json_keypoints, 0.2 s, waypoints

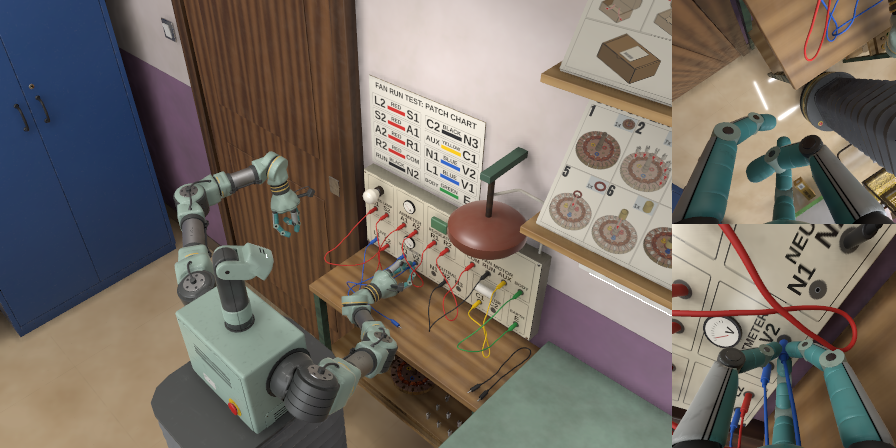R 701 112 89, 100 -2 0, 0 0 -100, 5, tips 0 -11 145, 9 5 146, -8 5 145. L 500 434 180, 0 -25 -97, -1 -97 25, 29, tips 0 -29 103, 16 -9 146, -17 -10 146. Base. Camera -453 -952 1551, 49 60 -63, 74 -67 -7
{"right": {"points": [581.0, 114.2, 88.2, 700.9, 112.0, 101.4, 701.0, 111.9, 76.2], "thumb": [0.0, -11.2, 145.3], "index": [9.4, 5.4, 145.7], "middle": [-8.3, 5.4, 145.5]}, "left": {"points": [499.3, 464.2, 296.4, 499.3, 410.1, 186.6, 500.0, 457.5, 174.2], "thumb": [0.0, -28.7, 102.6], "index": [16.4, -9.5, 146.5], "middle": [-17.1, -10.0, 146.2]}, "base": [0.0, 0.0, 0.000]}

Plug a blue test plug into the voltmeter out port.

{"right": {"points": [581.9, 111.1, 88.3, 701.8, 110.2, 108.0, 701.9, 110.2, 69.2], "thumb": [0.0, 10.4, 132.1], "index": [-18.6, -10.9, 123.5], "middle": [18.0, -10.8, 124.1]}, "left": {"points": [501.4, 464.6, 295.3, 501.3, 410.2, 185.5, 501.9, 458.0, 173.0], "thumb": [0.0, -28.6, 102.7], "index": [16.2, -9.5, 146.5], "middle": [-17.4, -9.9, 146.2]}, "base": [0.1, 0.1, 0.000]}
